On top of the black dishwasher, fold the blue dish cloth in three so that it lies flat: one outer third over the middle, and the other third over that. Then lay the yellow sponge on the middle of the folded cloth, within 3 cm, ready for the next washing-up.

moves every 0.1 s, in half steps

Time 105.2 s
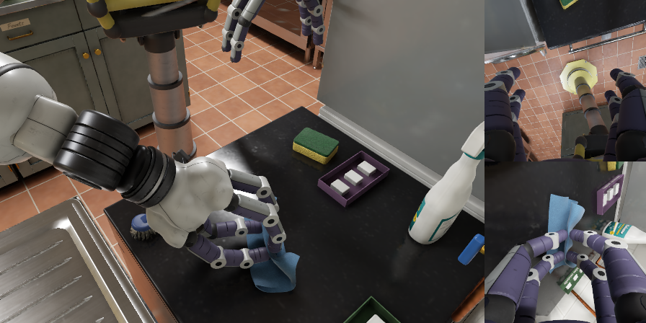C544 R509644350567573511570432523006t529491733i529523732m471513734r471486734e345557382 L519610476500600500408500460202t529617735i529383734m471383734r471617734e591478557

R504496500t500474501i500513502m500523500r500477500
R506496502t500486500m500516501r500484501
R506496502t500493501i500503501
R504498500t500495501
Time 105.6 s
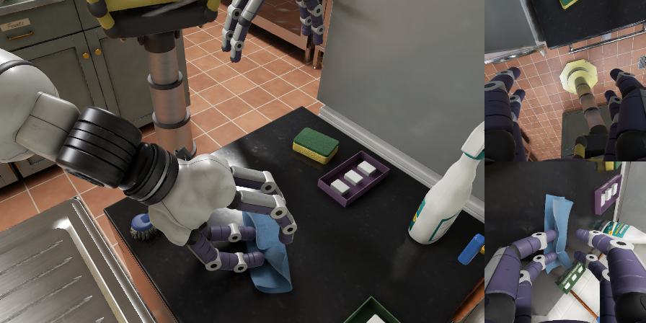C544 R510643350567573511570432523042t529467734i529535734m471535735r471465734e346557383 L519610476500600500408500460202t529617735i529383734m471383734r471617734e591478557

R504498500t500496501
R504498500500502500500t500496501
R504496500
R506496500
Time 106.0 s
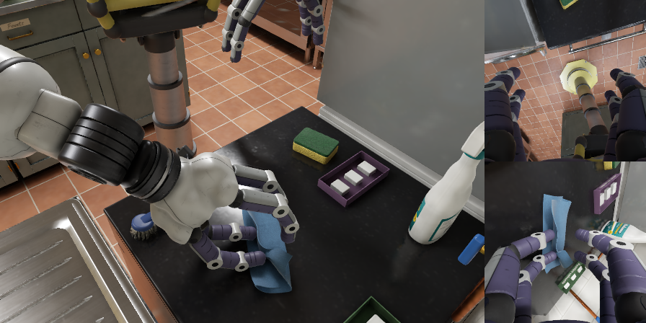C544 R511642350567573511570432522045t529464735i529535735m471535735r471465735e347556383 L519610476500600500408500460202t529617735i529383734m471383734r471617734e591478557

R506496500
R506496500
R504494500
R504494500t500502500
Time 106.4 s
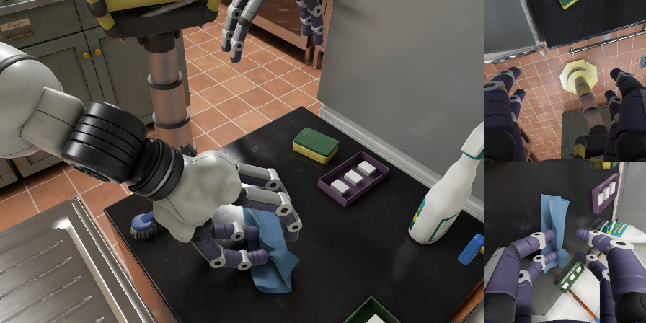C544 R512641350567573511570432522047t529463735i529535735m471535735r471465735e348555383 L519610476500600500408500460202t529617735i529383734m471383734r471617734e591478557

R504496500
R504498500
hold
hold
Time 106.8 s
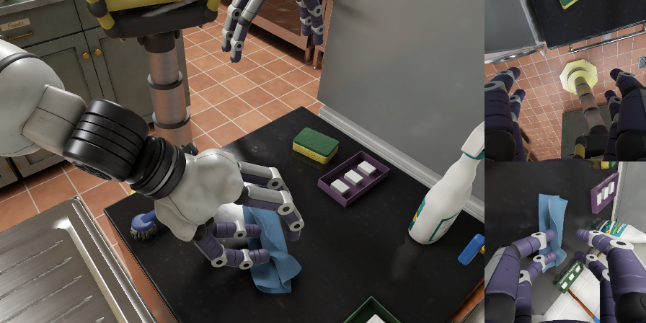C544 R513641351567573511570432522045t529465735i529535735m471535735r471465735e348555383 L519610476500600500408500460202t529617735i529383734m471383734r471617734e591478557

hold
R492496498498500504500
R484494497497500510500
R476490497497500514500
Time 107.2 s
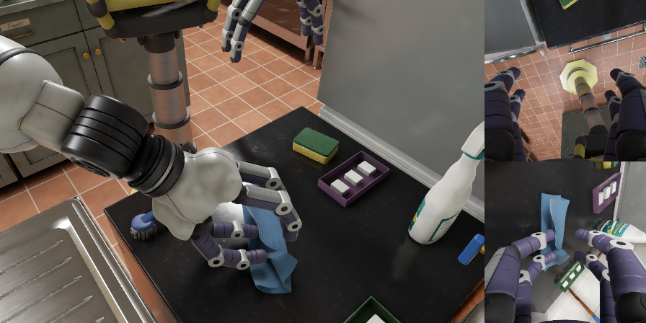C544 R511640350565575510572434523045t529465735i529535735m471535735r471465735e348552383 L519610476500600500408500460202t529617735i529383734m471383734r471617734e591478557

R472492496499500518500
R474490495497500520500
R478488497497498522500
R484486497496498528500
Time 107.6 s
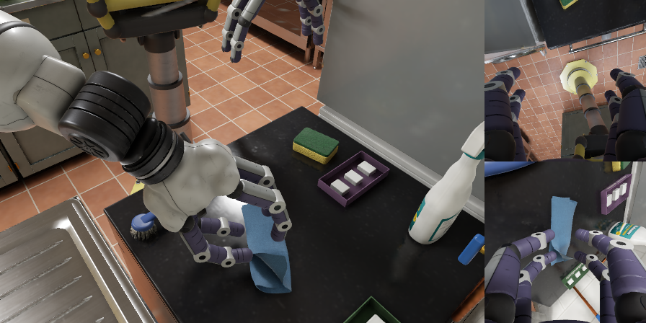C544 R505638349555583508580445524044t529465735i529535735m471535735r471465735e351544385 L519610476500600500408500460202t529617735i529383734m471383734r471617734e591478557

R490484499494500532500
R498484502494502534500
R502484506494502536500
R505486510496504538500
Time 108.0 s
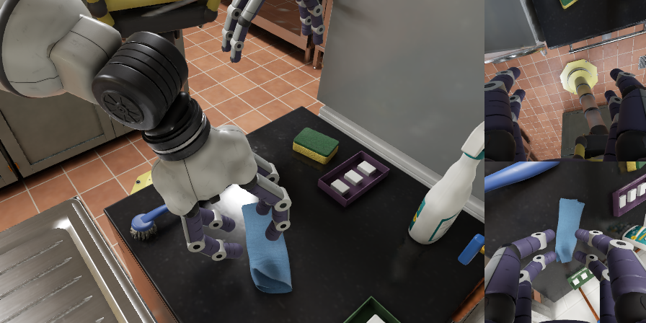C544 R502635349535593506590465525044t529465735i529535735m471535735r471465735e366534389 L519610476500600500408500460202t529617735i529383734m471383734r471617734e590478557

R507490516496508538500
R507494524494510536500
R506496528494510534500
R507498524494510530500
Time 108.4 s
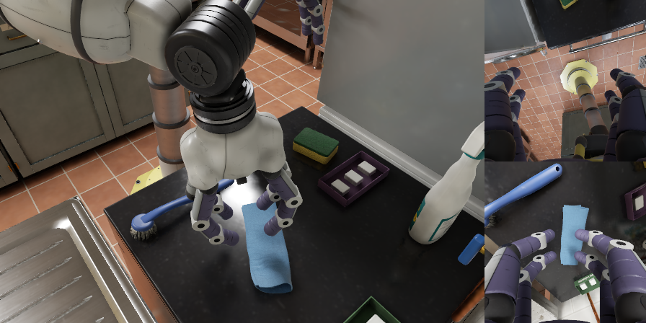C544 R502634353514599502597486520044t529465735i529535735m471535735r471465735e386528397 L519610476500600500408500460202t529617735i529383734m471383734r471617734e590478557

R507498518495508524500
R503498512497504514500
hold
hold
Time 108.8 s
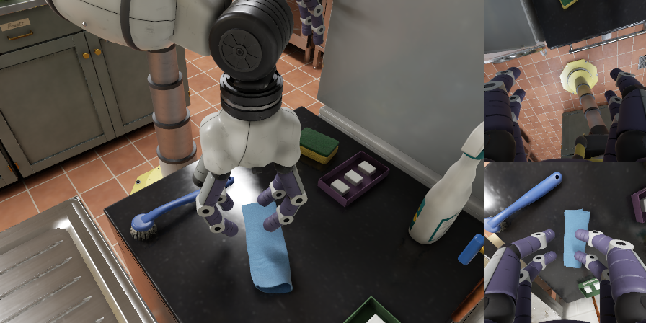C544 R503634356500600500599500516044t529465735i529535735m471535735r471465735e396526401 L519610476500600500408500460202t529617735i529383734m471383734r471617734e591478557

hold
hold
hold
R517496523500492500500t500489500i500511500m500511500r500489500
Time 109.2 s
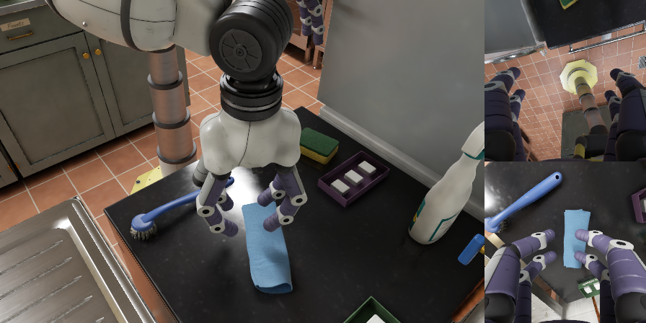C544 R503634356500600500599500516044t529465735i529535735m471535735r471465735e396526401 L519610476500600500408500460202t529617735i529383734m471383734r471617734e591478557

R533492548500484500500t500481500i500520500m500520500r500481500
R548486571500476502500
R553482581500472502500r500489500
R557484585500470500500
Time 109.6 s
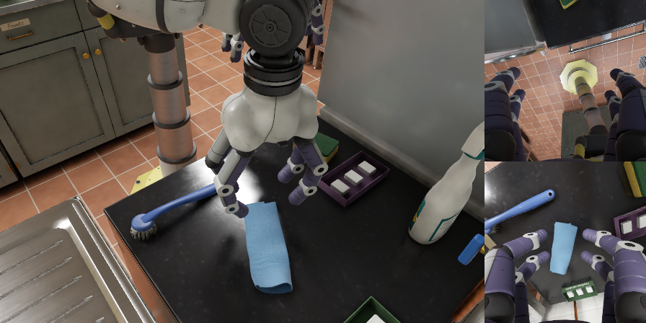C544 R510631367500600500596500529080t529447735i529553735m471553735r471448735e402524405 L519610476500600500408500460202t529617735i529383734m471383734r471617734e591478557

R557484585500470500500e540486530
R557486585500470500500
R557490583502472500500
R552500577502474500500
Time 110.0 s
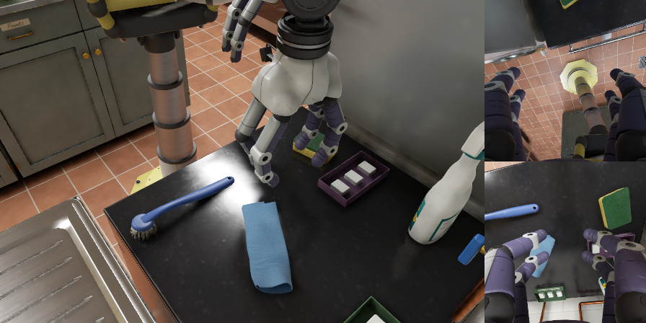C544 R524628388499600499585501552083t529446735i529555735m471555735r471445735e411522411 L519610477500600500408500460202t529617735i529383734m471383734r471617734e591478557

R548506573502476498500
R550508575502474498500
R550508575502474498500
R548510573502476500500
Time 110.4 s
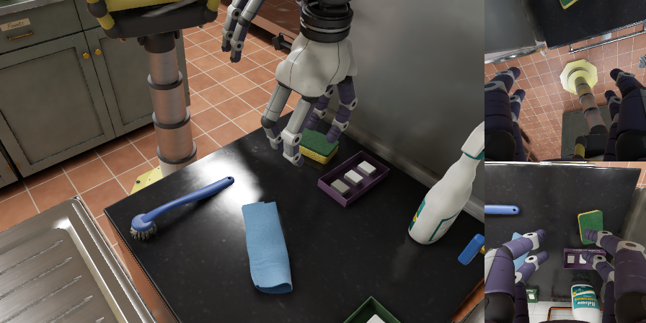C544 R535629405499600500573501568083t529446735i529555735m471555735r471445735e420524417 L519610476500600500408500460202t529617735i529383734m471383734r471617734e590478557

R544510569500476500500
R541508558500480498500
R533506548500484498500
R518504527502490498500
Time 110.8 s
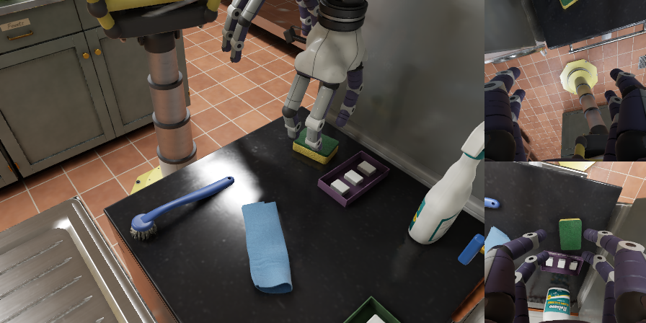C544 R544631417499600499562501579083t529446735i529555735m471555735r471445735e429527423 L519610476500600500408500460202t529617735i529383734m471383734r471617734e590478557

hold
R500500500
hold
R500502502
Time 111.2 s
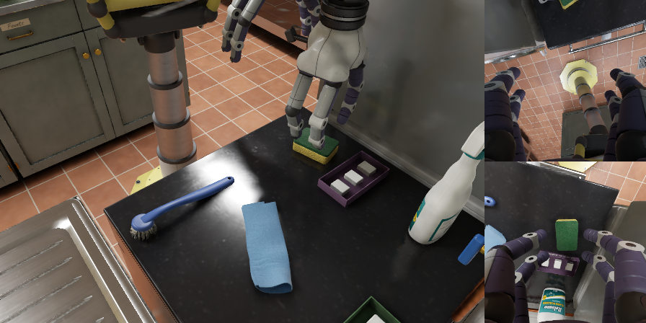C544 R545631419499600500560500580083t529446735i529555735m471555735r471445735e429527423 L519610476500600500408500460202t529617735i529383734m471383734r471617734e591478557

R500514504500498498500
R500528508500494498500
R502540508500494500500
R502544506500496500500
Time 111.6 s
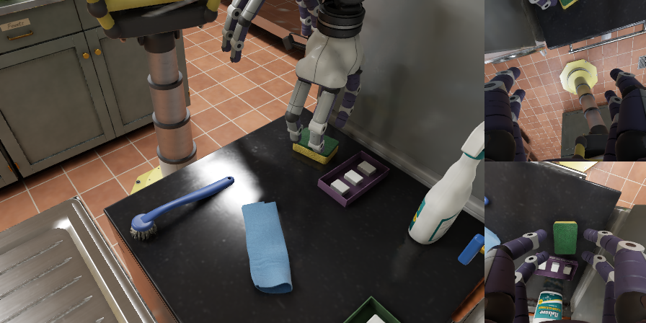C544 R545637420500600500558500582083t529446735i529555735m471555735r471445735e429529422 L519610476500600500408500460202t529617735i529383734m471383734r471617734e591478557

R502542504500496498500
R500540502
R500534502
R500528500
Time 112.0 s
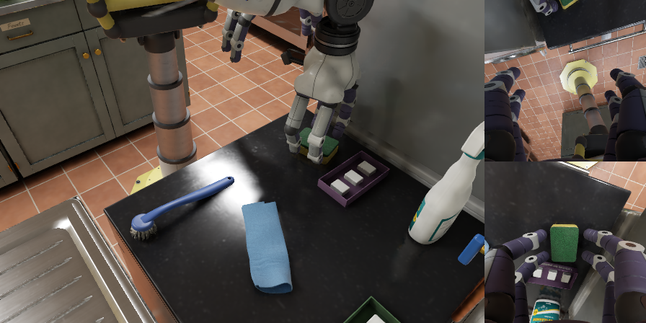C544 R545645421501600500556499583083t529446735i529555735m471555735r471445735e430533420 L519610476500600500408500460202t529617735i529383734m471383734r471617734e591478557

R500514500
hold
hold
R500500500
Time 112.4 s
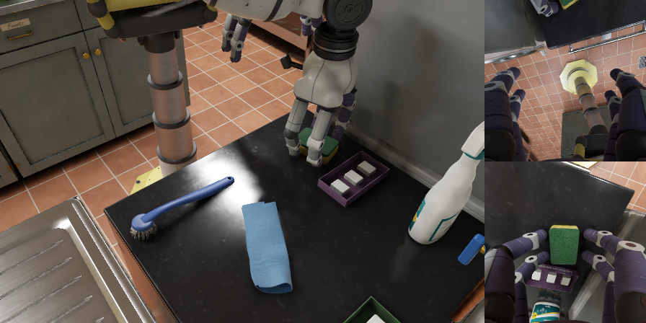C544 R545647421501600500556499583083t529446735i529555735m471555735r471445735e430534420 L519610476500600500408500460202t529617735i529383734m471383734r471617734e591478557

Rt500507500i500494500m500494500r500506500
Rt500513500i500488500m500488500r500512500
Rt500513500i500488500m500488500r500512500
Rt500512500i500487500m500487500r500513500
